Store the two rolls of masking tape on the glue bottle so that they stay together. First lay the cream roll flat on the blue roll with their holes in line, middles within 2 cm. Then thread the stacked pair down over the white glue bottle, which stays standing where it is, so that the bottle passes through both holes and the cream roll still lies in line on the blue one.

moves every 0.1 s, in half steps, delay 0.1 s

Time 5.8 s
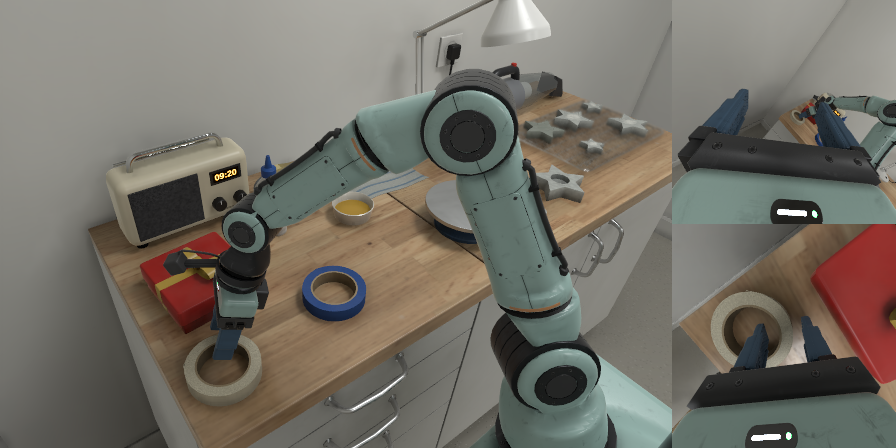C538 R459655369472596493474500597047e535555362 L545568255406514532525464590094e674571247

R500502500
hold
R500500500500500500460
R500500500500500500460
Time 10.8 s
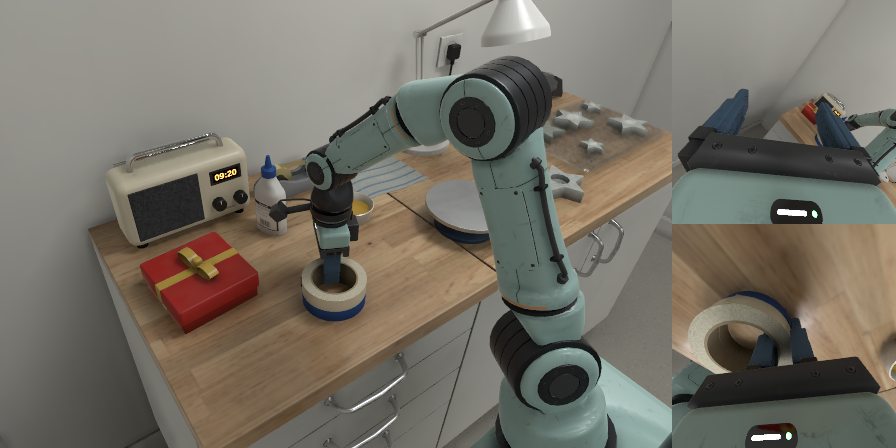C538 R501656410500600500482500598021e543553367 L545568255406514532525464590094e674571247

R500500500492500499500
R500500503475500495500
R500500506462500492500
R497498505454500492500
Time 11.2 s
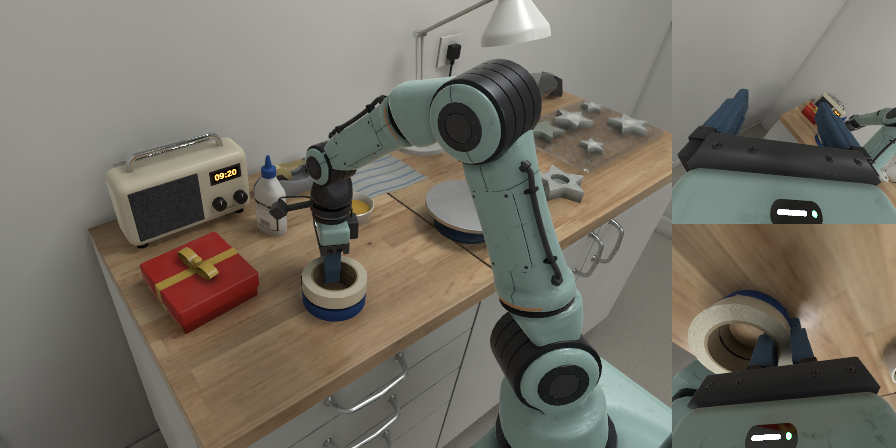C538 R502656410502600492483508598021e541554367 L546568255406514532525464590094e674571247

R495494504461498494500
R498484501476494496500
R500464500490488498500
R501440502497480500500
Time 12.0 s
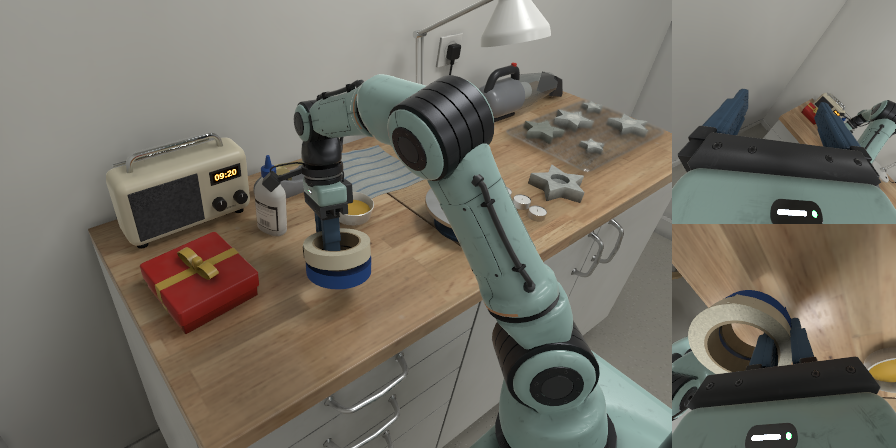C538 R501642412511596474464529589021e530559367 L545568255406514532525464590094e674571247

R497428518500452497500
R495430519502452499500
R494430521502452499500
R495432522499454498500
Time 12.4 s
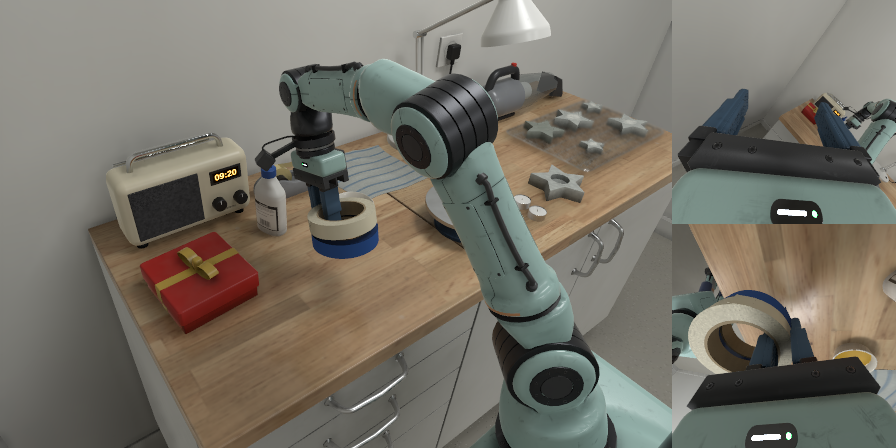C538 R500629415519596478440529575021e531559367 L545568255406514532525464590094e674571247

R495434525499454498500
R492438531499454498500
R488444536500452500500
R488448542500452500500
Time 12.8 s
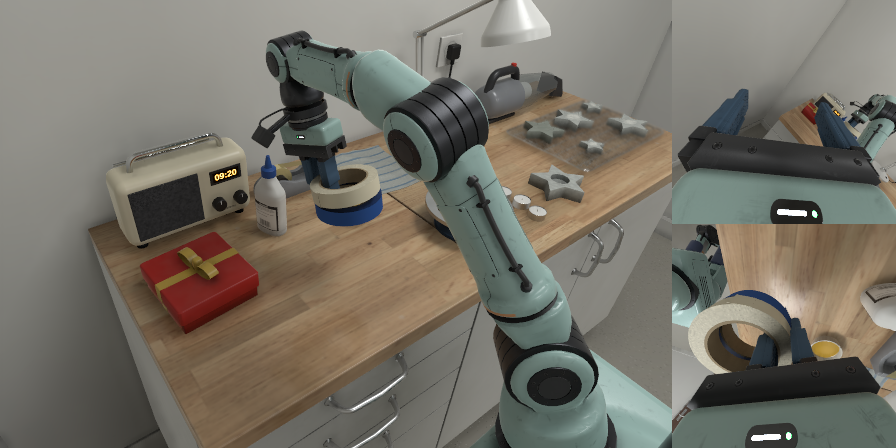C538 R499617420525596485422529555021e529560368 L545568255406514532525464590094e674571247

R486456548502454499500
R483462554502456499500
R481472552502460499500
R485478544499466498500
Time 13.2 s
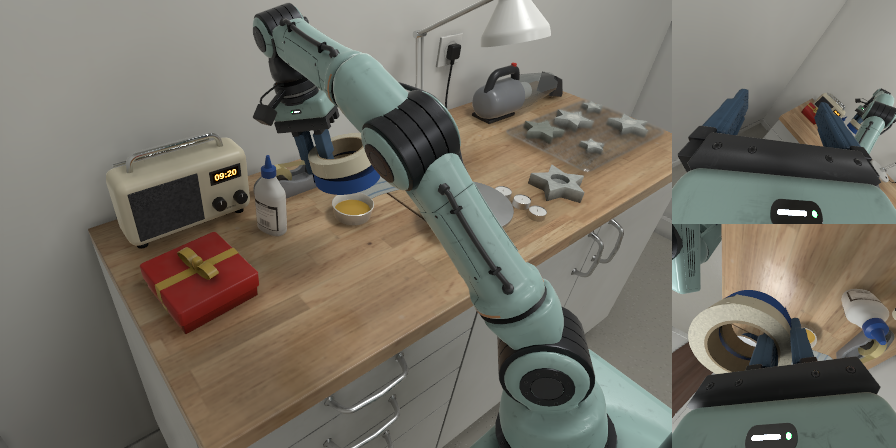C538 R497610429528596493409529531021e523565372 L545568255406514532525464590094e674571247

R489486530499476498500
R496492517
hold
hold
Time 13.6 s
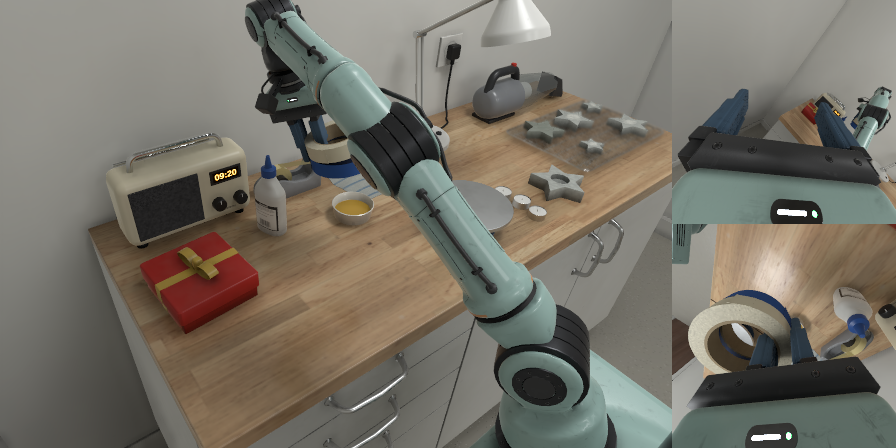C538 R495607434529595496406530518021e519571377 L545568255406514532525464590094e674571247

hold
R492498499500490500500
R482498500500480500500
R472498500500466500500
R466500500502460499500
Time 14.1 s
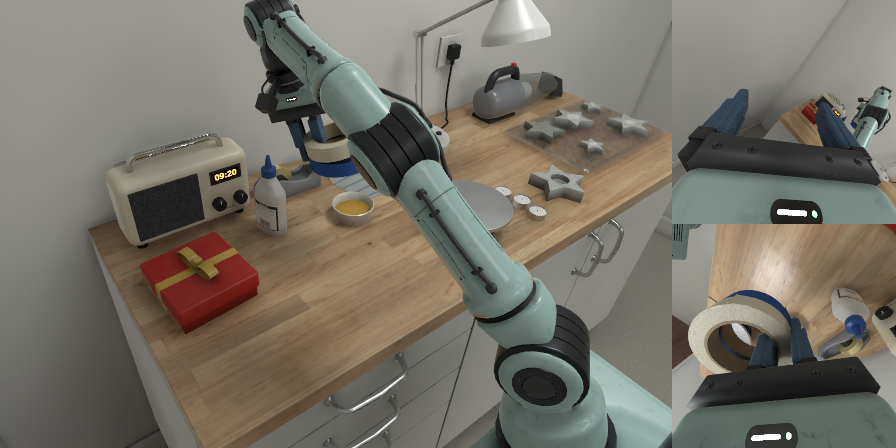C538 R494607434529596498405529514021e519572377 L545568255406514532525464590094e674571247

R463500500500456500500
R460500499500454500500
R462500501500454500500
R462500501500454500500
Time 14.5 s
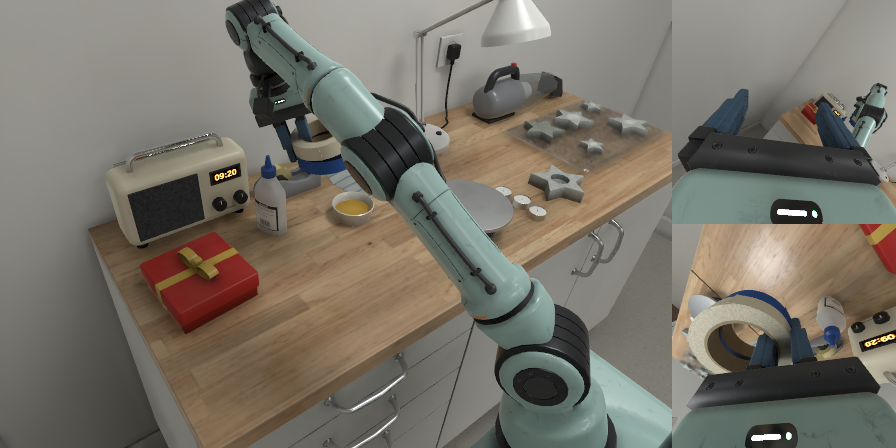C538 R487607434529596505405529489021e517573377 L545568255406514532525464590094e674571247

R462500501500454500500
R463500502500454500500
R463500502500454500500
R466500503502454499500
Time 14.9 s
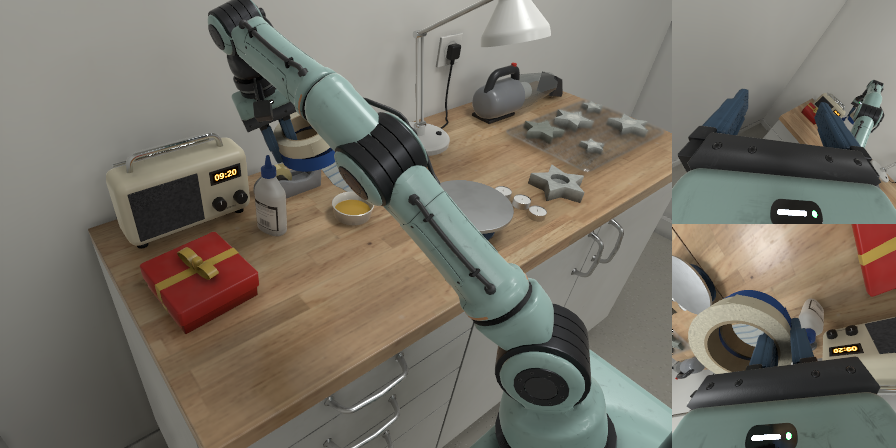C538 R480608435526596513412529463021e515575376 L545568255406514532525464590094e674571247

R466498503502454499500
R466498503502454499500
R467498504500454500500
R467500504500454500500
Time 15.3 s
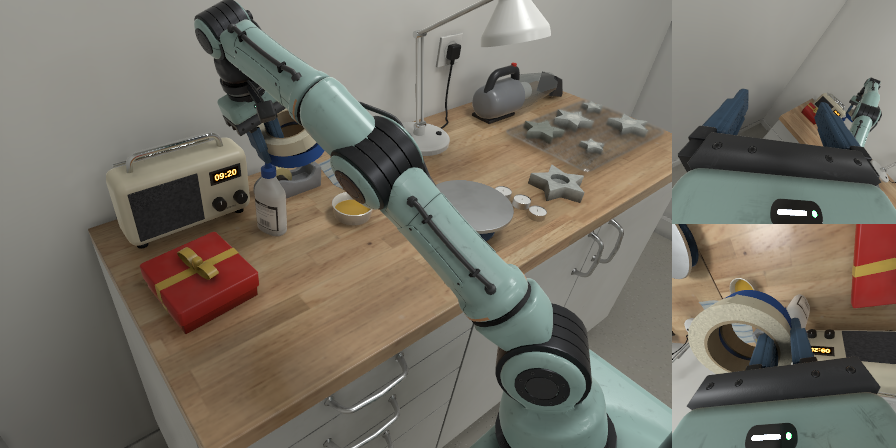C538 R474608435522595520426530440021e514576376 L545568255406514532525464590094e674571247

R469500503500454500500
R469504503500456500500
R470530502498466501500
R474562503494480502500
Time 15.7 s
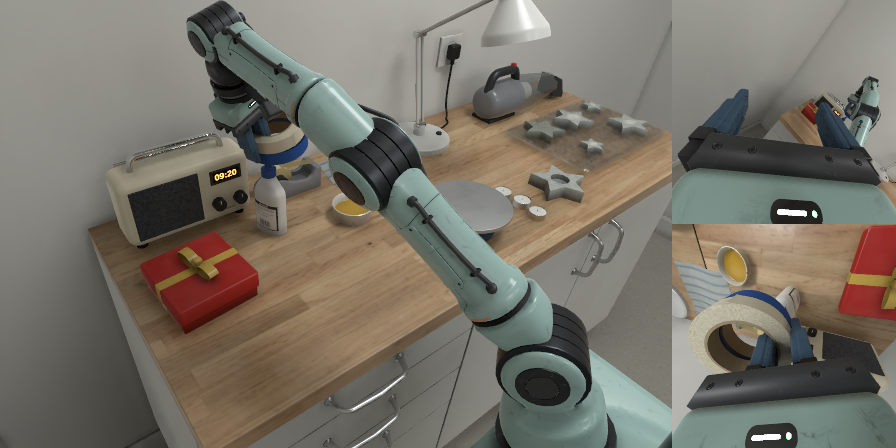C538 R469608436515596525446529421021e514576375 L545568255406514532525464590094e674571247

R483594501490496503500
R489608499490506503500
R493604498491510502500
R496590498494508502500
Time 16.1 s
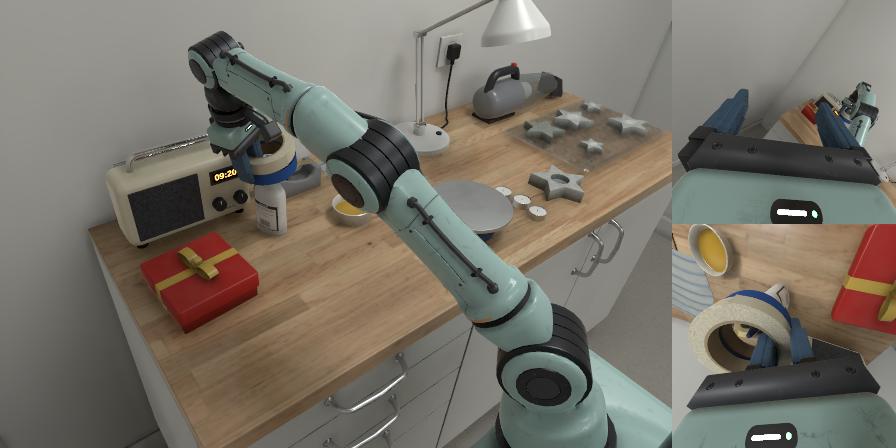C538 R465622436512597521451524416021e513576374 L545568255406515532525464590094e674571247

R500574500498506501500
R501568502
R501562502
R501560502502502499500
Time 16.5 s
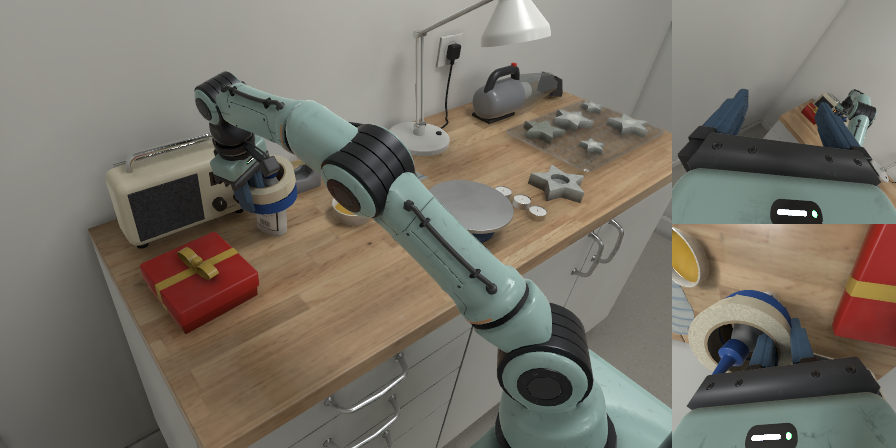C538 R465637436511598518447522418021e512577373 L545568255406514532525464590094e674571247

R501558502
R501556502502502499500
R500550503503502497500
R500546503507500496500
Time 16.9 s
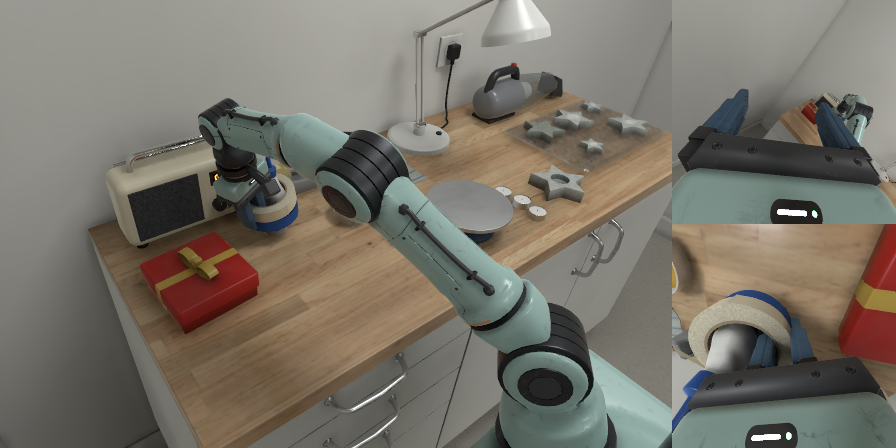C538 R465648437512597519447522418021e510579373 L545568255406515532525464590094e674571247

R503536503507500496500
R503526503507500496500
R501514502
hold
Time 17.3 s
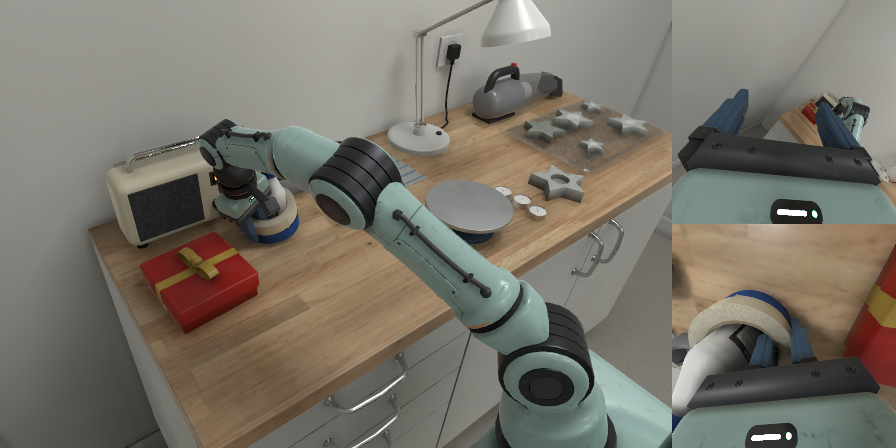C538 R465655437514597522447526419021e508581372 L545568255406514532525464590094e674571247

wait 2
R499502498
R497502497
hold
R498504494499500498510
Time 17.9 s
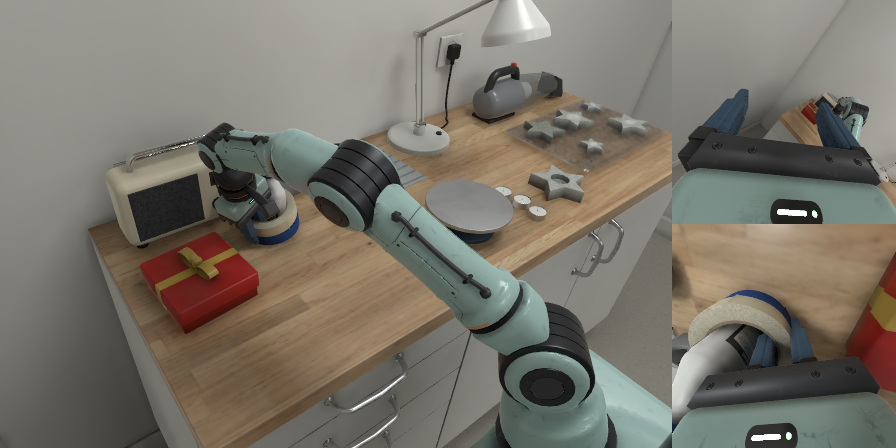C538 R465655437515596523447527420021e508581372 L546568255406514532525464590094e674571247

R498504494499500498503
R496502495500500500496
R497490497
R496478495500500500504
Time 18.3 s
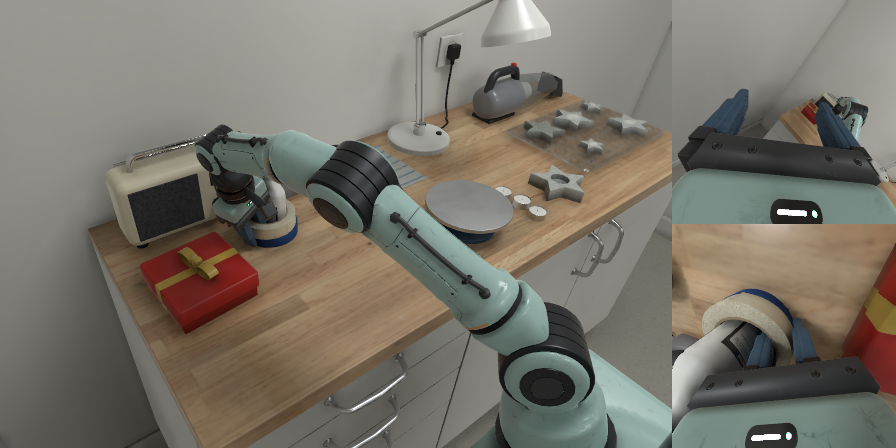C538 R464656436515596523447527420027e507582372 L545568255406514532525464590094e674571247

R494456490
R490438485
R484424474
R479418466
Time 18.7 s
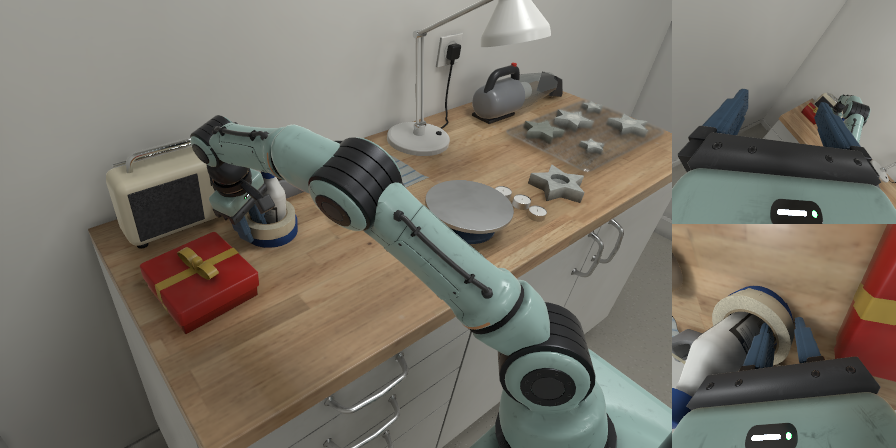C538 R463650435515596523447527420031e508580371 L545568255406514532525464590094e674571247

R466426447
R458438434500500500534
R455454431
R462466443500500500540
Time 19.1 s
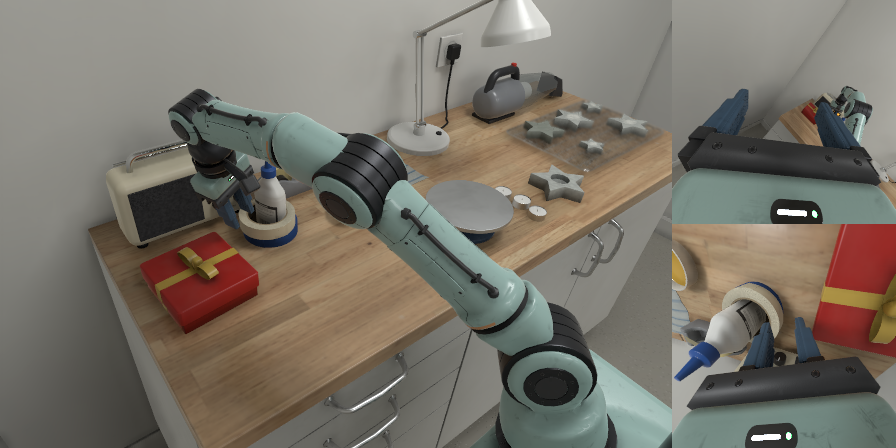C538 R458636427515596523447527420043e509578368 L546568255406514532525464590094e674571247

R479482466500500500528
R490492485
hold
hold
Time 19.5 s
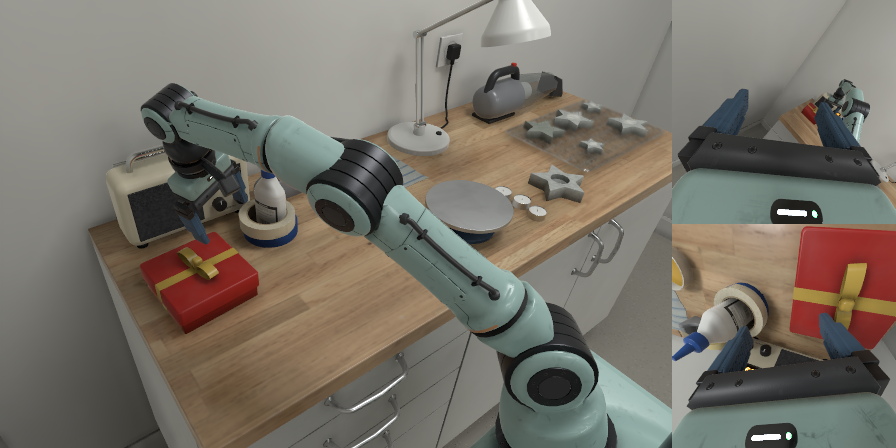C538 R453632419515596523447527420094e508578366 L545568255406514532525464590094e674571247

hold
hold
hold
hold
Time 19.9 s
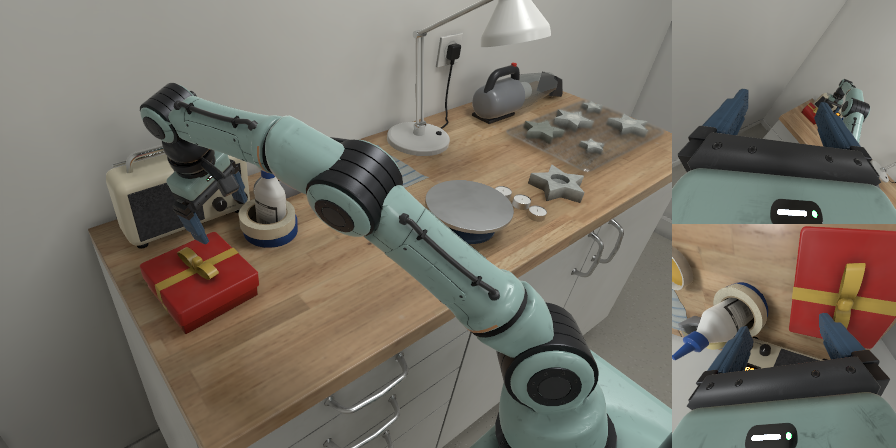C538 R453632419515596523447527420094e508578366 L545568255406514532525464590094e674571247

hold
hold
hold
hold
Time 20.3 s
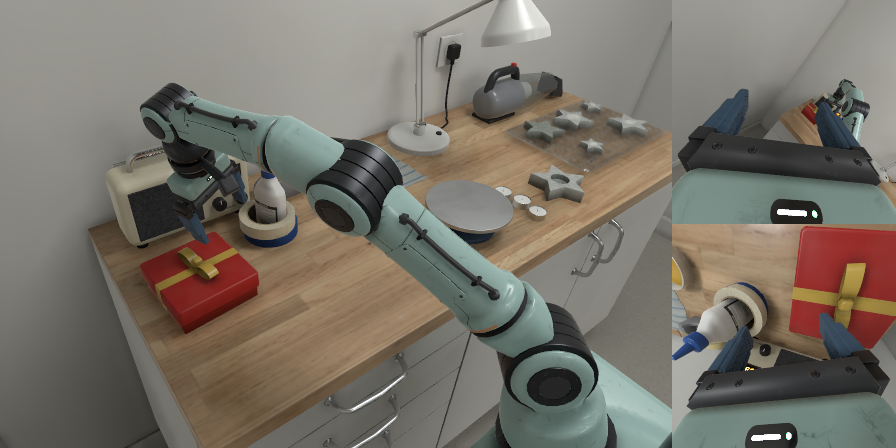C538 R453632419515596523447527420094e508578366 L545568255406514532525464590094e674571247

done
